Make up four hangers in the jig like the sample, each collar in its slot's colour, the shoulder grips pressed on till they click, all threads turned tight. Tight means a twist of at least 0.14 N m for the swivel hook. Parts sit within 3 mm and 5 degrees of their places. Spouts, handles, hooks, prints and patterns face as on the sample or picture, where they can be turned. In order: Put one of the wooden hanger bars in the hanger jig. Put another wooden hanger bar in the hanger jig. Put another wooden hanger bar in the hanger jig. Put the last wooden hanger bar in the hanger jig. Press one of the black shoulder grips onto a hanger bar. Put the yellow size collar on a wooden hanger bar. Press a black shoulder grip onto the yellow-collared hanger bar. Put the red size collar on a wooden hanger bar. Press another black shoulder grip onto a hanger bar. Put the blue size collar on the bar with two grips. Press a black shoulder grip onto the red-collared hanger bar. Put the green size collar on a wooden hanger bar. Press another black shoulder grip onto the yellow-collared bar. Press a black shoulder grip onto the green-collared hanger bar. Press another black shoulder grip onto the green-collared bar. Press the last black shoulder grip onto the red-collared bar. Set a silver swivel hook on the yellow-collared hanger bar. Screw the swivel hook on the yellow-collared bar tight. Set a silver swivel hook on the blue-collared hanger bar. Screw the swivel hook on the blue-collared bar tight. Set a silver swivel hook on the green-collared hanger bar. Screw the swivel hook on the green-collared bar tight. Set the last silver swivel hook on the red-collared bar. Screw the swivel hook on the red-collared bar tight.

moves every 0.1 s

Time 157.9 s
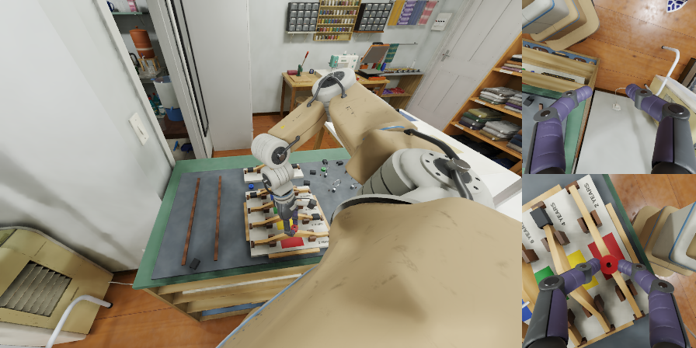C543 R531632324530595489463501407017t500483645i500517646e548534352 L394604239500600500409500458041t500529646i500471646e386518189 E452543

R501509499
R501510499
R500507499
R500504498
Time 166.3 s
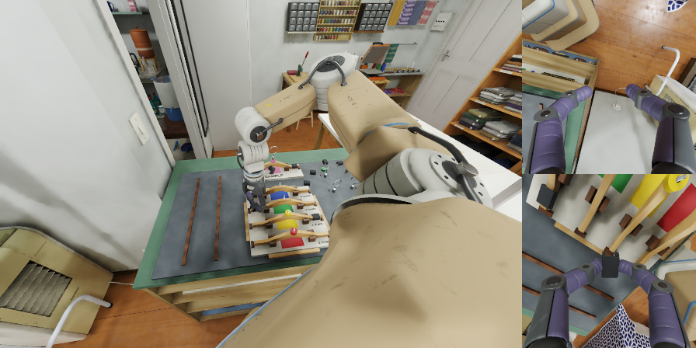C543 R500625344500600499562500422014t500486645i500516646e546527351 L394604239500600500409500458041t500529646i500471646e386519189 E452543

R550496537501514500500
R550498536501515500500
R549499536500515499500
R549501536500514499500
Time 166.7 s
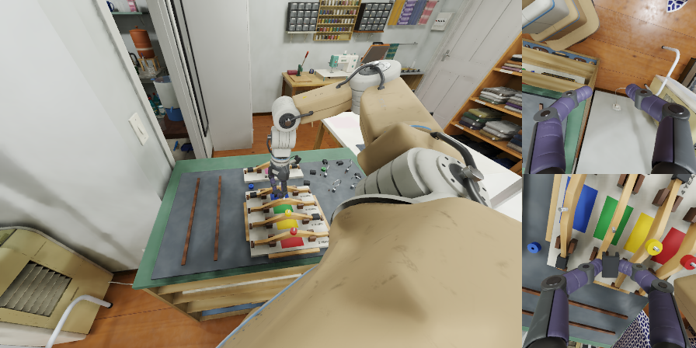C543 R520624359499600499545500411014t500486645i500516646e568530349 L394604239500600500409500458041t500529646i500471646e386518189 E452543

R550504536501515499500
R550507536501515499500
R549511535501514499500
R545517533501512499500
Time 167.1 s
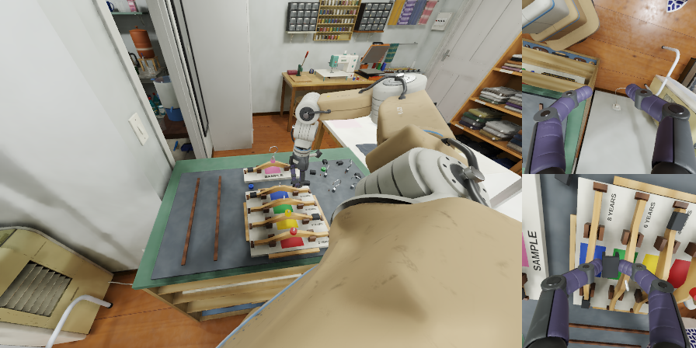C543 R541627374499600499525499403014t500486645i500516646e579535345 L394604239500600500409500458041t500529646i500471646e386518189 E452543

R539523529501511499500e502514500 Le500500502
R525522519502507499500
R512518508
R503510502
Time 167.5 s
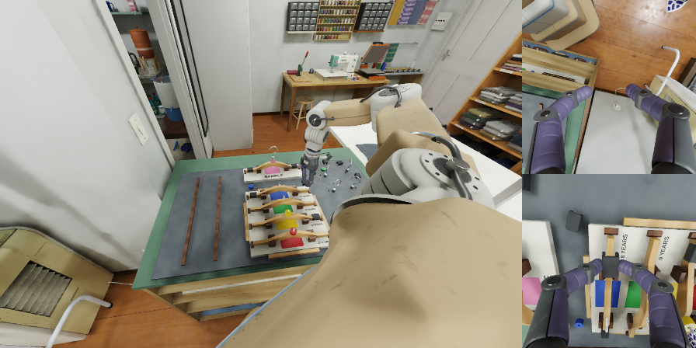C543 R552637383500600499515499401014t500486645i500516646e580540345 L394604239500600500409500458041t500529646i500471646e386519189 E452543

R500503500501500500500
Rt500529483
hold
R500498498
hold
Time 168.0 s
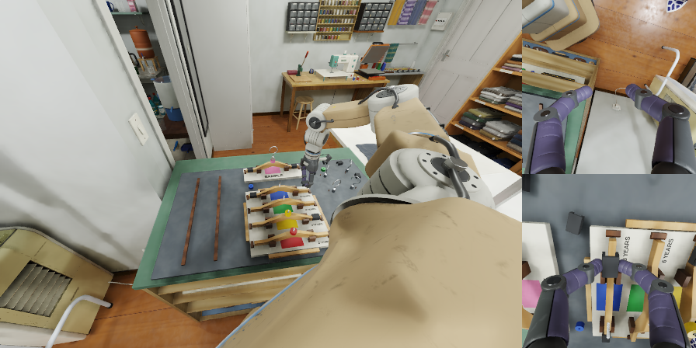C543 R553638383500600500515500401014t500486645i500516646e579540345 L394604239500600500409500458041t500529646i500471646e386519189 E452543

R501501498499500500500
R501506497498501501500
R501512496498501501500
R501515497
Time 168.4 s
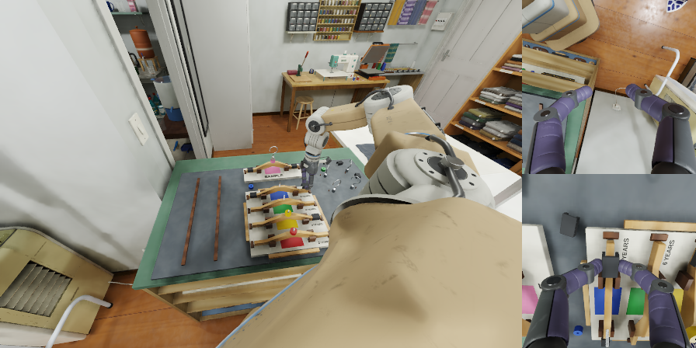C543 R553642383500600498514498401014t500486645i500516646e578541346 L394604239500600500409500458041t500529646i500471646e386519189 E452543

R500515497
R500511498500500500500
R500505498
hold
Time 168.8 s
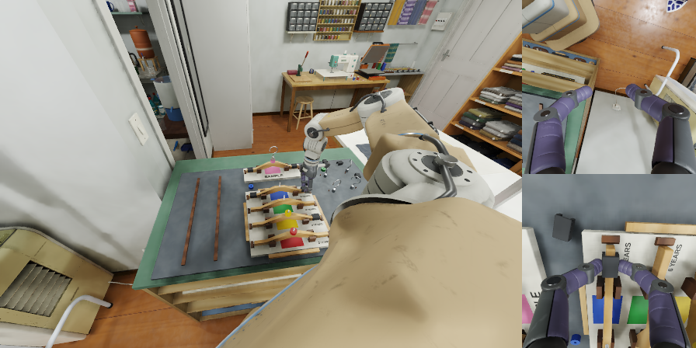C543 R553647382500600497514497401014t500486645i500516646e576543347 L394604239500600500409500458041t500529646i500471646e386519189 E452543

hold
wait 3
R499497498
R498497498
hold
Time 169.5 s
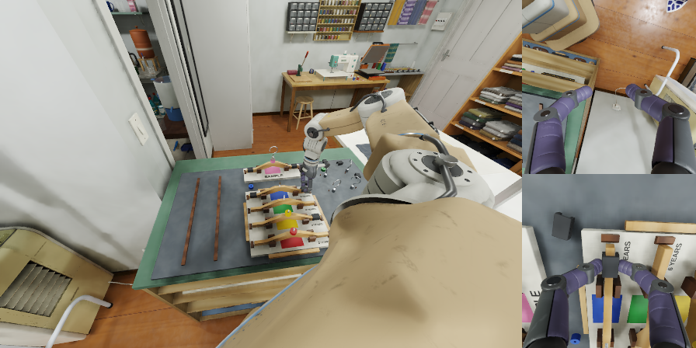C543 R553646382499600497514498401014t500486645i500516646e576543347 L394604239500600500409500458041t500529646i500471646e386519189 E452543

R500498498
hold
hold
R500501498i500455468
R500504498
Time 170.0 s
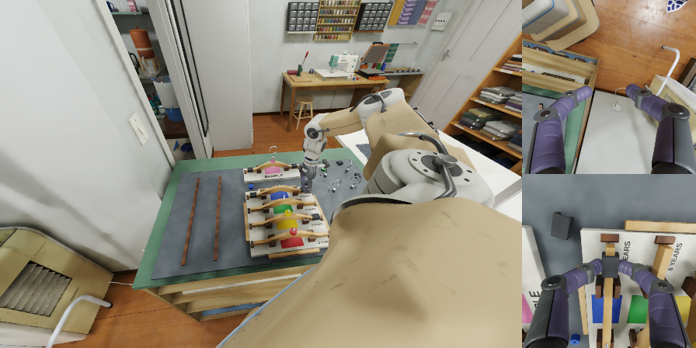C543 R553647382500600497514497401014t500486645i500516646e576543347 L394604239500600500409500458041t500529646i500471646e386519189 E452543

R500506498
R500507498
R500509498
R500511498
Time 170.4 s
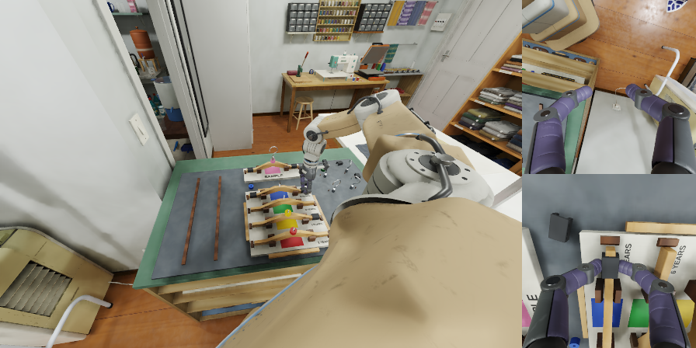C543 R553649383500600498513498401013t500486644i500516645e575544348 L394604240500600500409500458041t500529646i500471646e386519190 E452543

R499510498t500531482i500456471
hold
hold
R500506498t500521490i500469485
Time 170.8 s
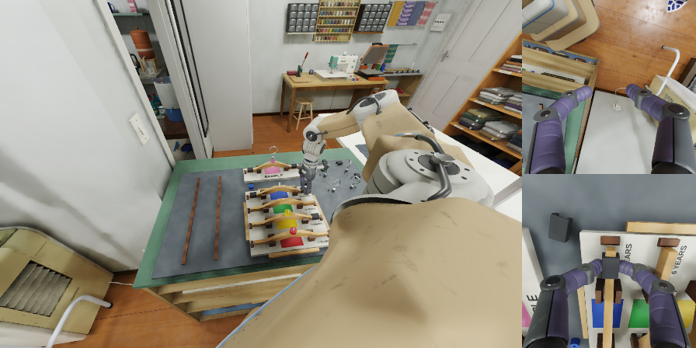C543 R553649384500600498513498401013t500486644i500516644e574544348 L394604240500600500409500458041t500529646i500471646e386519191 E452543

R500502498t500505498i500491498
R500498498t500498500i500501500
R500495498t500496500i500502500
Rt500493500i500505500
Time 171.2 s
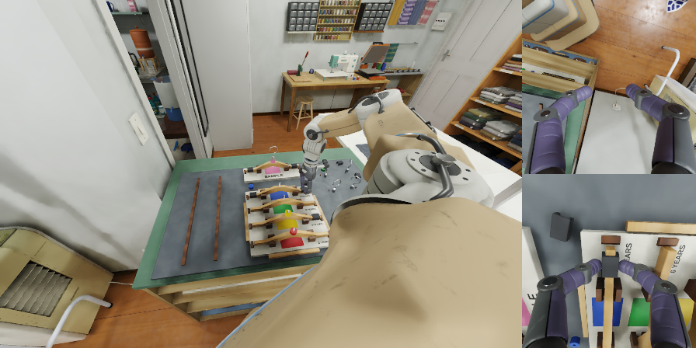C543 R553648382500600497514498401020t500482644i500519645e575543347 L394604240500600499409500458041t500529646i500471646e386519189 E452543

R500496497t500491501i500507501
R500497497
Rt500496501
R500497499t500497501i500503501
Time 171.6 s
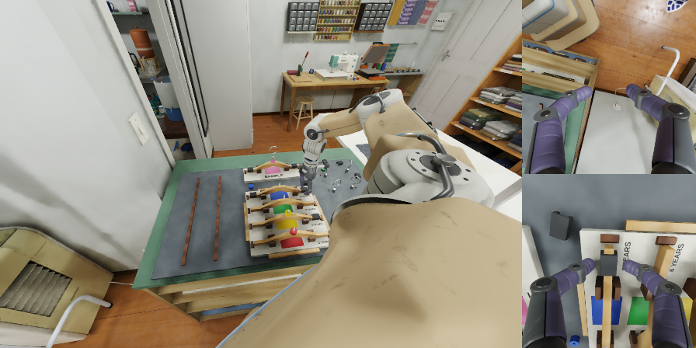C543 R553648382499600497514498401034t500474645i500525646e576543347 L394604239500600500409500458041t500529646i500471646e386519189 E452543

R500492499
R499485501500499500500
R491478514502493499500
R480475528504486498500t500499500
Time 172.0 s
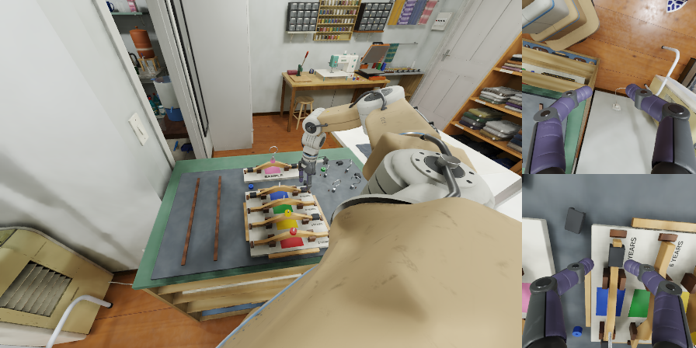C543 R550641387500600499520499402038t500473646i500527647e575542347 L394604239500600500409500458041t500529646i500471646e386519189 E452543

R464480530506480497500
R452486524507477496500
R445492516507476495500
R442496510507475495500
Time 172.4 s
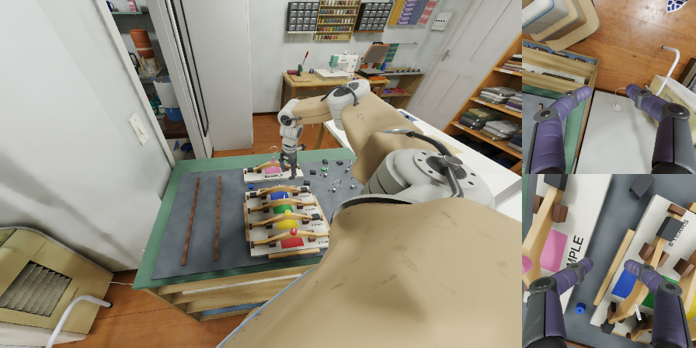C543 R530637397505600509551505414038t500472646i500527647e558540351 L394604239500600499409500458041t500529646i500471646e386519189 E452543

R442499505507475495500
R442501501507475494500
R443503496506476493500
R443505492506476493500
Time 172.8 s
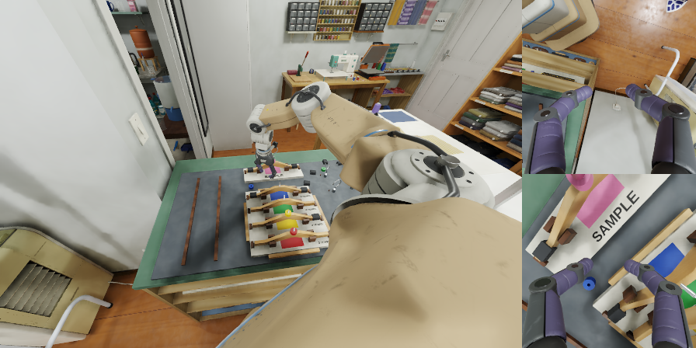C543 R506638398509598519578505438038t500472646i500527647e537541351 L394604239500600500409500458041t500529646i500471646e386518189 E452543

R447507484506477492500e450514487
R452509478505478492500
R469509477503485494500
R486506481502493498500
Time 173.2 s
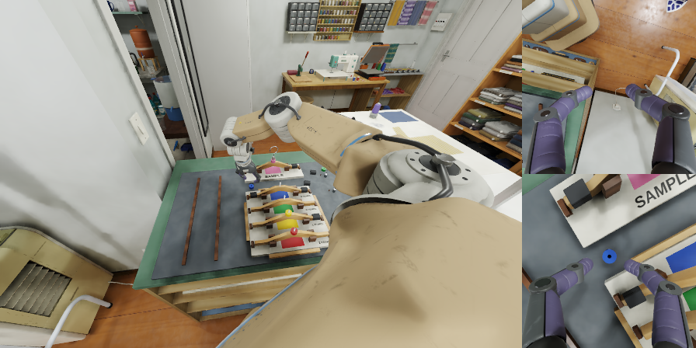C543 R490642390512595528592500461038t500472646i500527647e521545346 L395604239500600500409500458041t500529646i500471646e387518189 E452543

R496503488501497500500
hold
R502499499500500500500
hold
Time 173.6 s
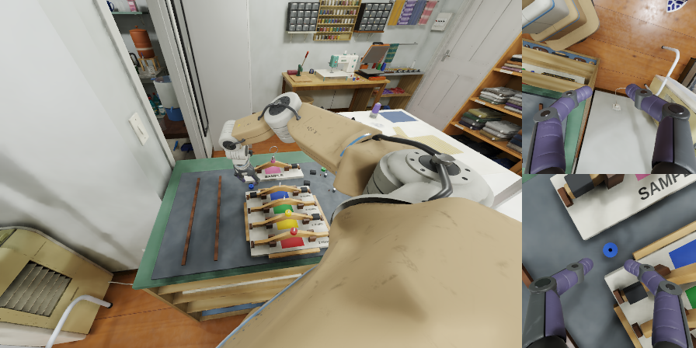C543 R489643389512595529593500462038t500472646i500527647e520545346 L394604239500600500409500458041t500529646i500471646e387518189 E452543

R501498498
hold
R502501500
R504507502
R505514504e496518495
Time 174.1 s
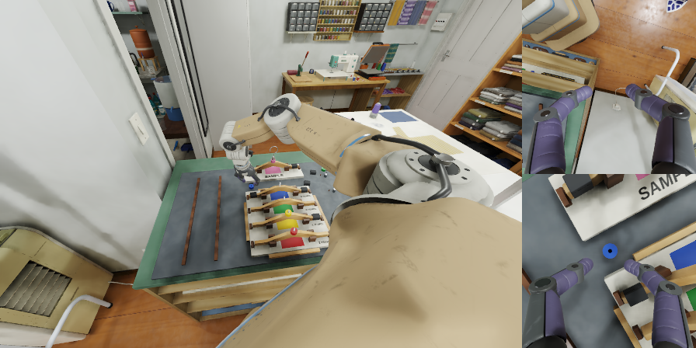C543 R489644389512595528593500462038t500472646i500527647e520547346 L394604239500600500409500458041t500529646i500471646e387518189 E452543

R505520506e493525492
R505520506
R504515503
R502507501
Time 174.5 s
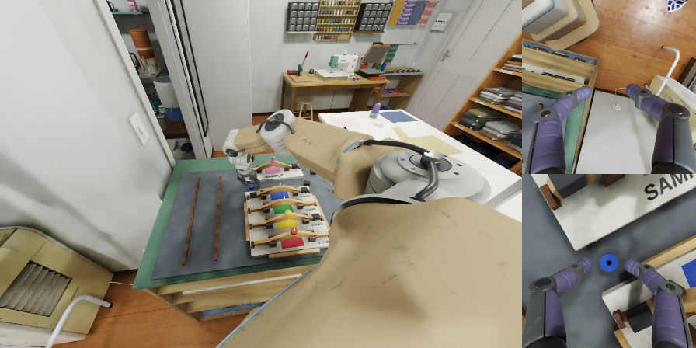C543 R491653392512595528592500462038t500472646i500527647e518555343 L394604239500600500409500458041t500529646i500471646e387518189 E452543

R501501499
hold
hold
hold
hold
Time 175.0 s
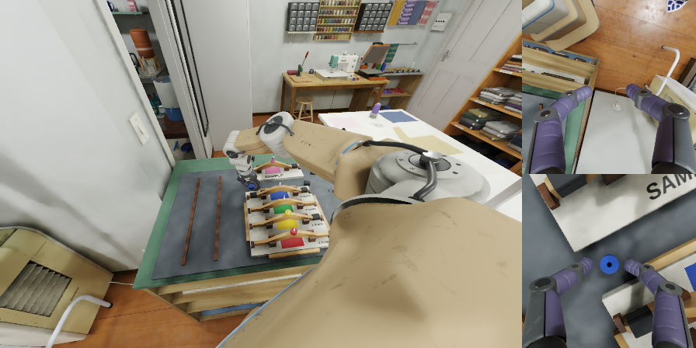C543 R491654392512595528593500462038t500472646i500527647e518556343 L394604239500600500409500458041t500529646i500471646e387518189 E452543

R502498498
R503498498
hold
hold
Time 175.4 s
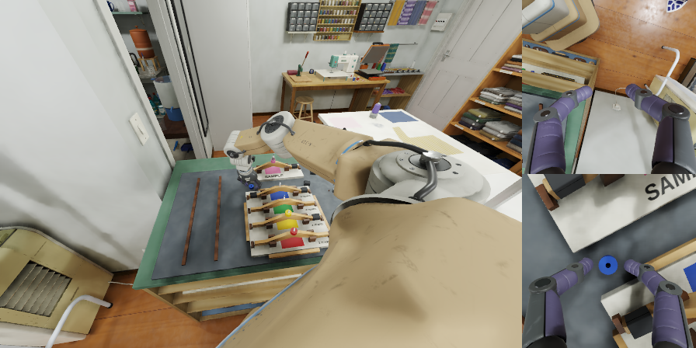C543 R491654392512595528593500462038t500472646i500527647e518555343 L394604239500600500409500458041t500529646i500471646e387518189 E452543

hold
R501499498t500511500i500488500
hold
R502499498t500512500i500488500
Rt500504499i500493498
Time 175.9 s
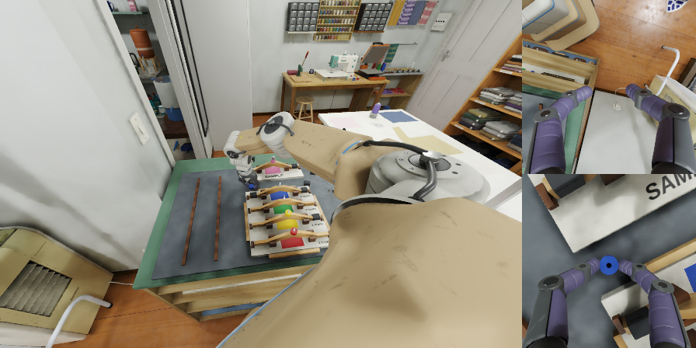C543 R491654392512595528593500462019t500482646i500518647e518556343 L394604239500600500409500458041t500529646i500471646e387518189 E452543

Rt500509496i500486494
Rt500514493i500477489
Rt500515493i500477489
Rt500516493i500477489
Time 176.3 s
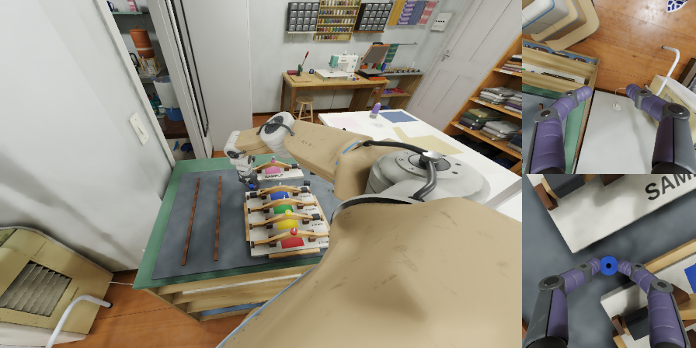C543 R491654392512595528593500462016t500483645i500516646e518556343 L394604239500600500409500458041t500529646i500471646e387518189 E452543

Rt500516494
hold
R501497498
R501492498
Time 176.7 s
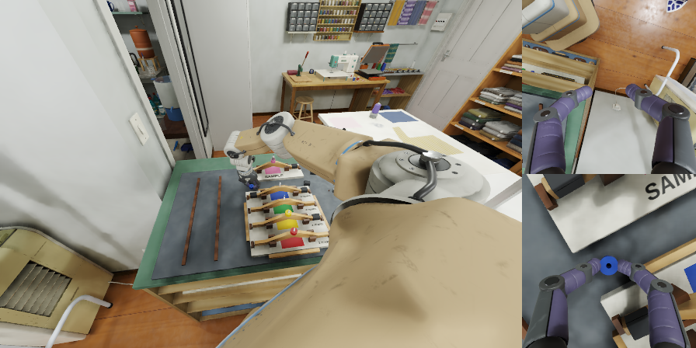C543 R491654392512595528593500462016t500483646i500516646e518556343 L394604239500600500409500458041t500529646i500471646e387518189 E452543

R503484497
R511471492
R522460487
R531457482
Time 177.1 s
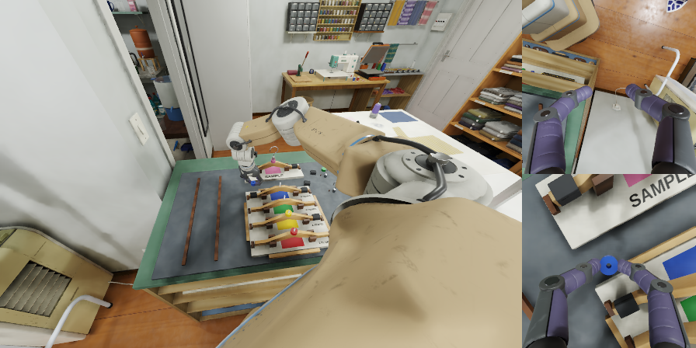C543 R495644390511595529593500462016t500483646i500516646e528547349 L395604239500600500409500458041t500529646i500471646e387518189 E452543

R536459479
R538463478
R540464477
R540468478e541480499
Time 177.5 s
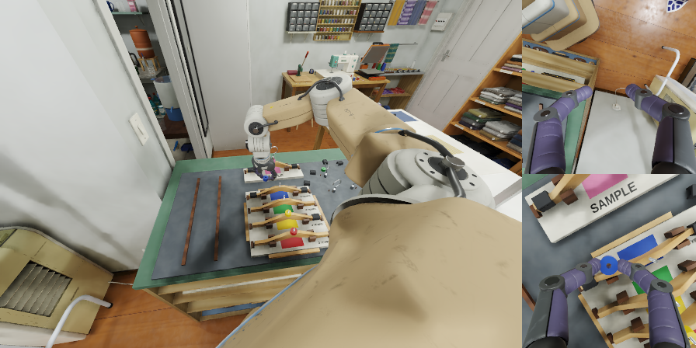C543 R510628382511595529593501462016t500483646i500516646e548536352 L394604239500600500409500458041t500529646i500471646e386519189 E452543

R538473479e535483497
R531483484e527489496
R522493490
R511499495
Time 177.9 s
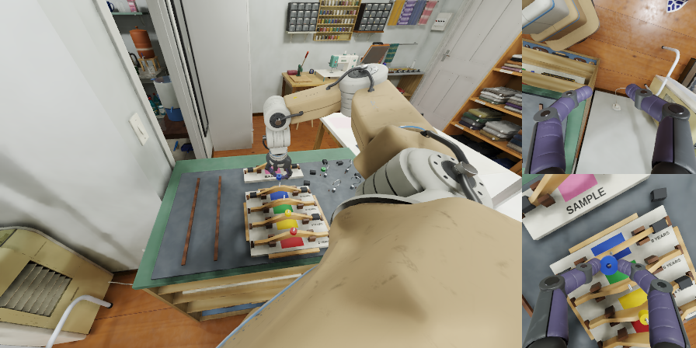C543 R522621376511595529593501462016t500483646i500516646e561531351 L394604239500600499409500458041t500529646i500471646e386518190 E452543

hold
hold
R501498498
R501499498
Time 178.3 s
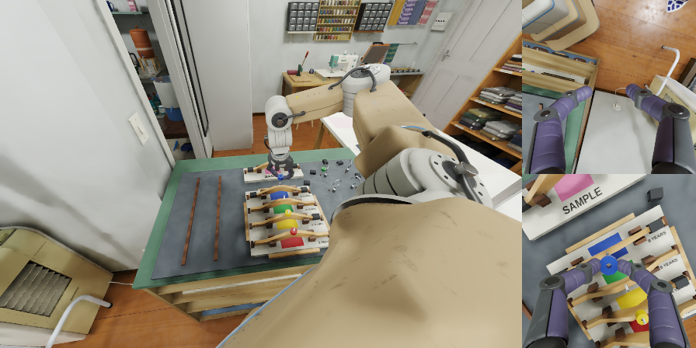C543 R523621375512595528593500462016t500483646i500516646e562531351 L394604239500600500409500458041t500529646i500471646e386518189 E452543

R501502500
R500507502
R501512503
R501516504501500500500
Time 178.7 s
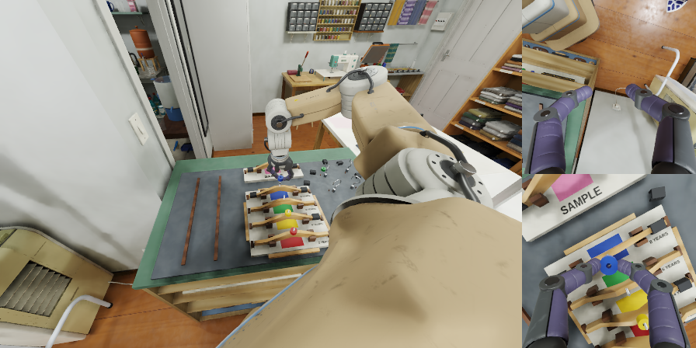C543 R523624377512595528593500462016t500483646i500516646e561533351 L394604239500600500409500458041t500529646i500471646e386518189 E452543

R502515503
R501512501
R501508500
R500504499
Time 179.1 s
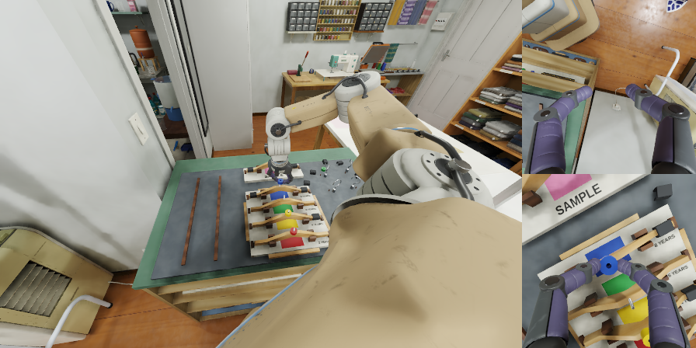C543 R524630378512595529592500462016t500483646i500516646e560535351 L394604239500600500409500458041t500529646i500471646e386518189 E452543

R500501498
hold
hold
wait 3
R499498499
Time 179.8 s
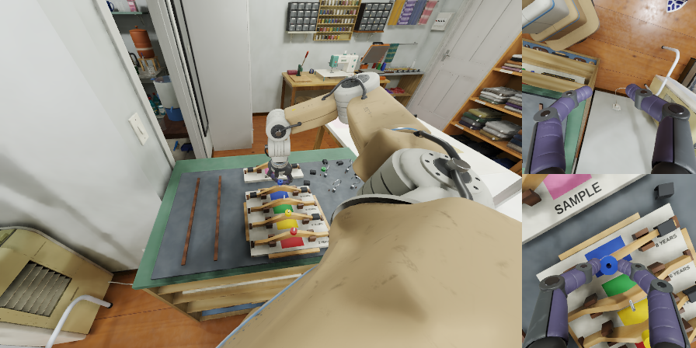C543 R524631378512595529592500462016t500483646i500516646e560536351 L394604239500600500409500458041t500529646i500471646e386518189 E452543

hold
hold
hold
R500504498
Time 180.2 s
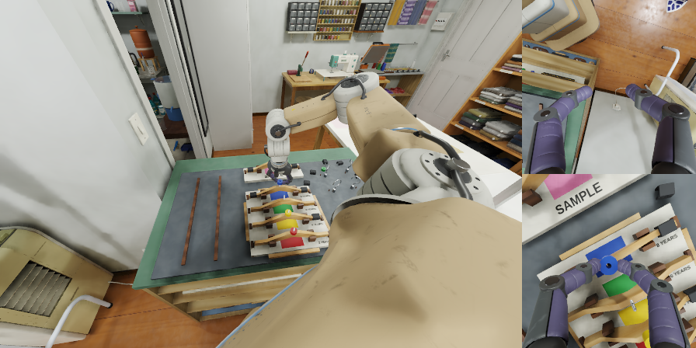C543 R523631378512595529592500462016t500483646i500516646e560536351 L394604239500600500409500458041t500529646i500471646e386518189 E452543

R501509498
R501510499
R500507499
R500503498
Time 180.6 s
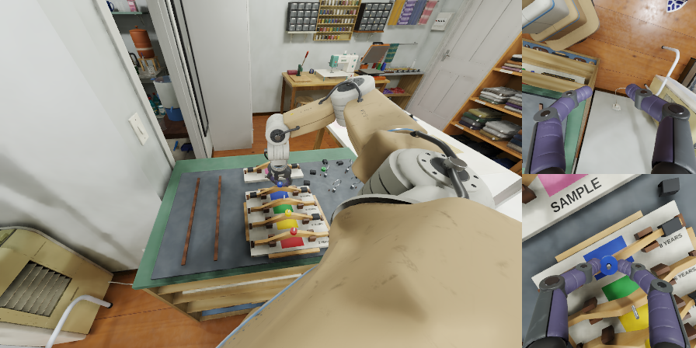C543 R524635378512595529592500462016t500483646i500516646e559538351 L394604239500600500409500458041t500529646i500471646e386518189 E452543

R500500498
hold
hold
Rt500508497i500488496
Rt500501500i500499500
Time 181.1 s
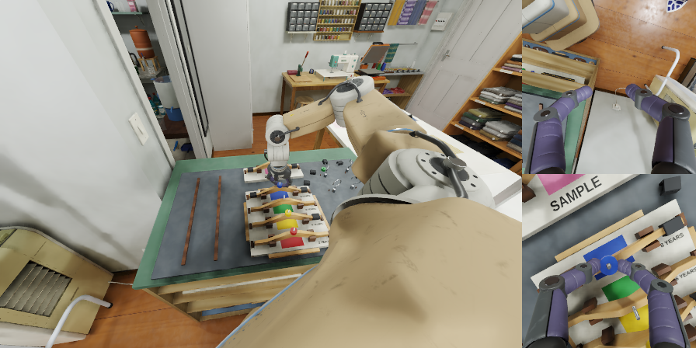C543 R523635378512595529592500462017t500483646i500516646e559538352 L394604239500600500409500458041t500529646i500471646e386518189 E452543

Rt500498500i500502500
Rt500496500i500504500
Rt500493500i500507500
Rt500493500i500507500
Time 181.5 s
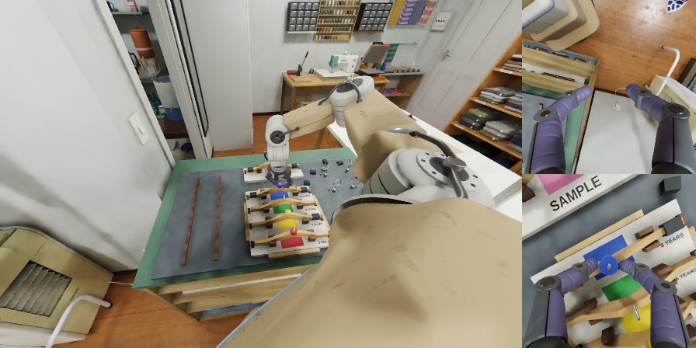C543 R523636378512595529592500462029t500477646i500522647e559538352 L394604239500600500409500458041t500529646i500471646e386518189 E452543

Rt500497500i500504500
hold
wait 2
R500492497t500498500i500502500
R501486495
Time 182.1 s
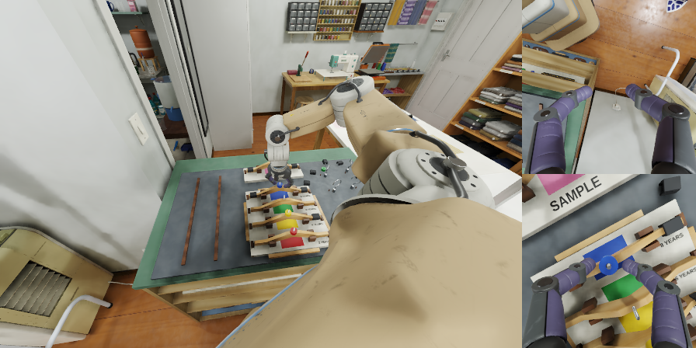C543 R524635378512595529592500462034t500475646i500525647e559538351 L394604239500600500409500458041t500529646i500471646e386518189 E452543

R509479496498503501500
R520476498496506503500
R534482504494510505500
R543492508493512506500
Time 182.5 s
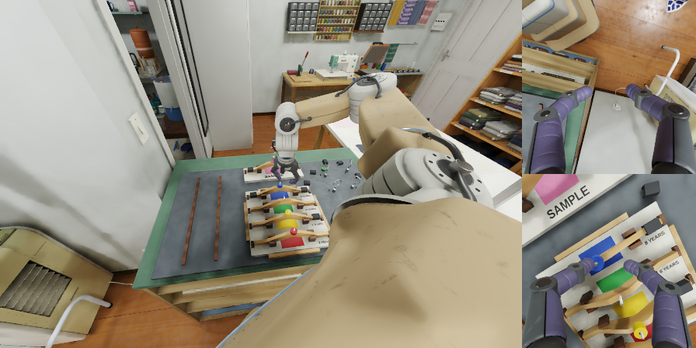C543 R531627378510597524589502455037t500473646i500526647e570535349 L394604239500600500409500458041t500529646i500471646e387518189 E452543

R536501509494510505500
R522504506497506503500
R510503502
R503500500500501500500
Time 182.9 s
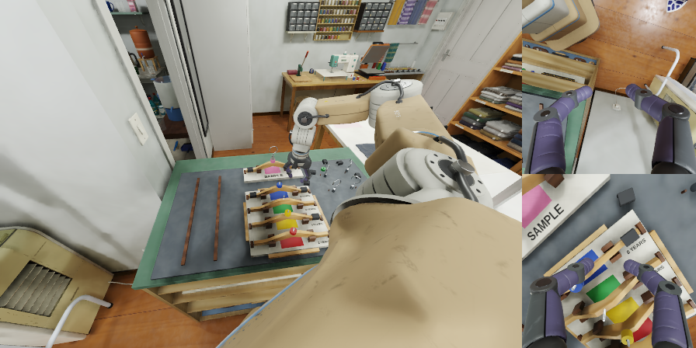C543 R541629381507598517584504446037t500473646i500526647e578537345 L394604239500600500409500458041t500529646i500471646e386518189 E452543

R500498499
R500498498
B499500501
B496497507
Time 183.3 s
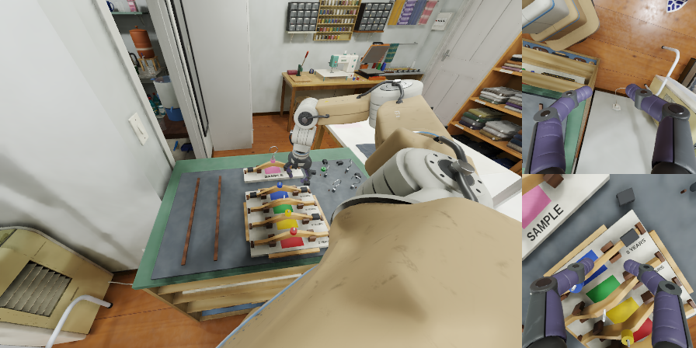C543 R541629381507598517584503446037t500473646i500526647e579537345 L394604239500600500409500458041t500529646i500471646e386518189 E452543

B488491519
B479483532
R503498498500500500500 B471477545
B465471555
